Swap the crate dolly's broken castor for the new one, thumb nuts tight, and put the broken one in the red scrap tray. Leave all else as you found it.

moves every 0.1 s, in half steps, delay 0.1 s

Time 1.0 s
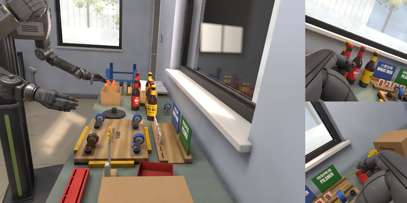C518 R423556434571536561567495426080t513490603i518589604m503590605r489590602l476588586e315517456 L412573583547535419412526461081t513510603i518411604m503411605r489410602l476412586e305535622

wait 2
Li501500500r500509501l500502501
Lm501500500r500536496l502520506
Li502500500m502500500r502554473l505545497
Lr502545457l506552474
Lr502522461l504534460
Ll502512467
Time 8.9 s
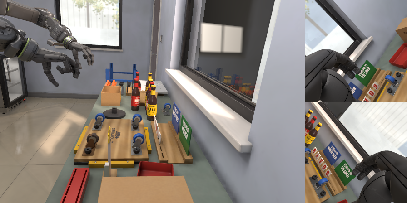C518 R431530407530593522575463555050t513508604i520571605m505571605r492534556l482533550e361501320 L423530482534593485415537537049t512491605i520430605m505429605r492466556l482467550e343480556

R498514500e502518502 L498516500e502516500
R496528500e502532502 L496528498e502530500
R496540498e502544502 L498542498e502544500
R498554500e502554502 L498554500e502554498
R498566500e500562502 L498566500e502562498
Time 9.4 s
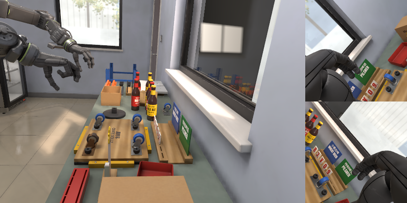C518 R431534407530593522575463555050t513508604i520571605m505571605r492534556l482533550e361505321 L423534482534593484415537537049t512491605i520430605m505429605r492466556l482467550e343484556

R498570500e500564504 L498568500e502564498
R498566500e500562502 L498564500e502562498
R498560500e500560502 L498558500e502560498
R498552500e502556502 L496554500e502556500
R498552500e502556502 L496554498e502556500
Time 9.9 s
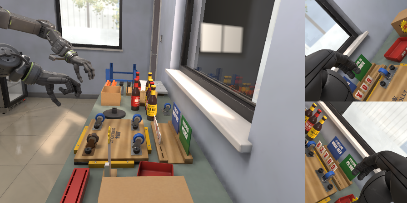C518 R432548407530593522575463555050t513508604i520571605m505571605r492534556l482533550e361517321 L423548482534593484415537537049t512492605i520430605m505429605r492466556l482467550e344497555

R498554500e502556502 L498556498e502556500
R498554498e500556500 L498554500e502556500
R498556498e500558500 L498554500e502556500
R498556498e500558500 L498556500e502558500
R496556500e502558502 L498556500e502558500
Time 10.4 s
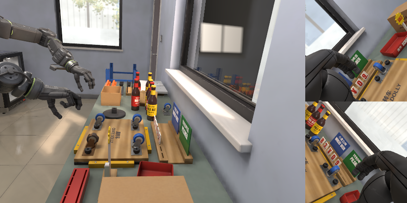C518 R432559407530593522575463555050t513508604i520571605m505571605r492534556l482533550e361528321 L423559482534593484415537537049t512492605i520430605m505429605r492466556l482467550e344508555

R496556500e502558502 L498556500e502558500
R498558500e502560502 L498558500e502560500
R498558500e502560502 L498558500e502560500
R498556500e502560502 L498556500e502560500
R498558500e502560502 L498558500e502560500
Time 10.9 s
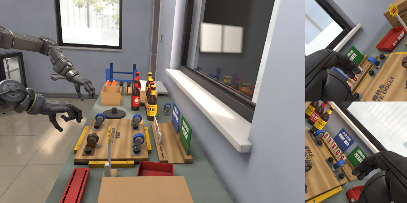C518 R432571407530593522575463555050t513508604i520571605m505571605r492534556l482533550e361540321 L423571482534593484415537537049t512492605i520430605m505429605r492466556l482467550e344519555

R498558500e502560502 L498558500e502560500
R498554500e502560502 L498554498e502558500
R498546500e504556500 L498546498e502554500
R498534500e504544500 L498534498e502542500
R498520498 L498520500
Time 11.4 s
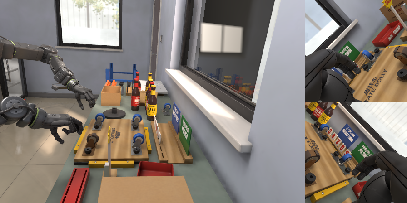C518 R432582407530593522575463555050t513508604i520571605m505571605r492534556l482533550e361552321 L423582482534593484415537537049t512492605i520430605m505429605r492466556l482467550e344531555

hold
hold
R498502500
hold
hold
hold
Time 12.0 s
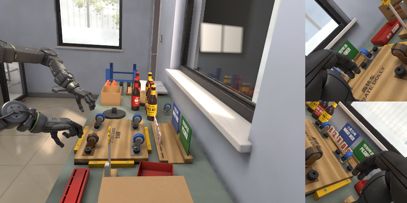C518 R432584407530593522575463555050t513508604i520571605m505571605r492534556l482533550e361555320 L423584482534593484415537537049t512492605i520430605m505429605r492466556l482467550e344534556

L520528463507500514500
L541554423514500529500
L559574392521500541500
L565580384523500545500
L557572392521500543500e634498373
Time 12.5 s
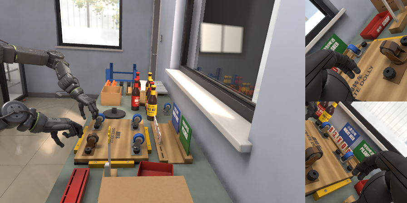C518 R432585407530593522575463555050t513508604i520571605m505571605r492534556l482533550e361555321 L429593471519598491411521539049t512492605i520430605m505429605r492466556l482467550e357536548

L544556411516500535500
L526534442511500521500
hold
L503506490
hold
